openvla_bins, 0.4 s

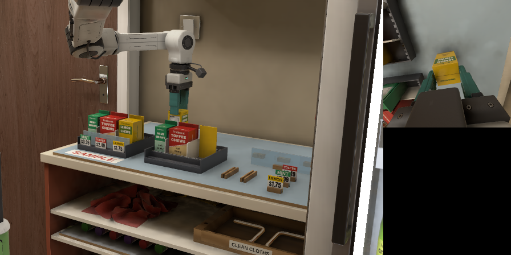R -42 -59 1703, -3 98 22, 45 -18 87, 51. Base. Camera 436, 4 -97 -22

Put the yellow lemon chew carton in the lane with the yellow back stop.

147 95 88 127 175 139 134 128 128 128
